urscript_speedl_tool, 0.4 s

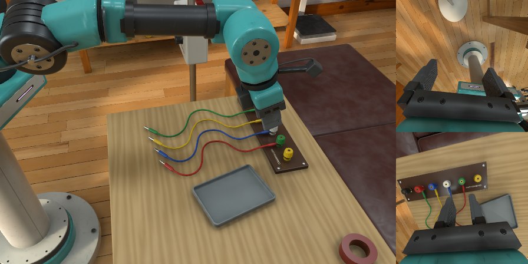R 144 461 543, 30 95 6, 22 0 -98, 30. L -211 425 929, 0 100 0, -23 0 -97, 94. Camera 562, 0 68 73, 100 1 0

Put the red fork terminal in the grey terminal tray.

speedl(in_tool([-0.011, 0.001, 0.053, 0.00, 0.00, 0.00]), a=5) # right
rq_move(174) # right
speedl(in_tool([0.000, 0.000, 0.000, 0.00, 0.00, 0.00]), a=5) # left
rq_move(0) # left
